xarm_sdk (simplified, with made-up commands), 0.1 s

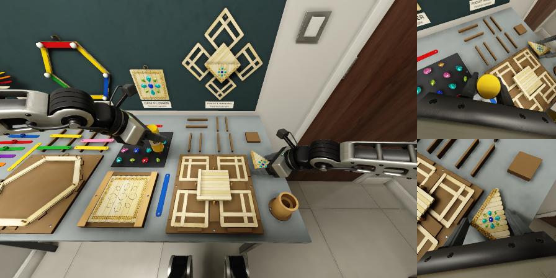R 420 -205 24, 41 40 -82, 70 -71 0, 80. L 439 162 160, 45 -45 -77, -70 -72 0, 36. Base. Head 0 46. Camera 121 0 471, 70 0 -72, 0 -100 0
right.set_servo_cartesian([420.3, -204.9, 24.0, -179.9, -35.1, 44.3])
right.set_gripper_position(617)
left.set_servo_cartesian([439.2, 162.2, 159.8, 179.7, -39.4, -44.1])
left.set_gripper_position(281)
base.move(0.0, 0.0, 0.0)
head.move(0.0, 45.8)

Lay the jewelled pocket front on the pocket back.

right.set_servo_cartesian([420.3, -203.9, 30.0, -179.9, -35.1, 44.3])
right.set_gripper_position(540)
left.set_servo_cartesian([439.2, 162.2, 160.1, 179.7, -39.4, -44.1])
left.set_gripper_position(242)
base.move(-0.1, 0.0, 0.0)
head.move(0.0, 45.7)
